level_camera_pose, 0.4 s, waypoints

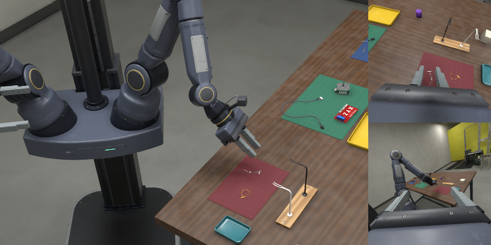R -474 818 1111, 98 7 16, 14 21 -97, 110. L 120 1085 1193, 62 73 -28, -41 0 -91, 29. Camera 1172, -5 63 78, 100 8 0
R382705528598507516514521403110 L530771548562573472459500409029

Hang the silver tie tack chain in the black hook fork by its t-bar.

L533785546570568476468500405029
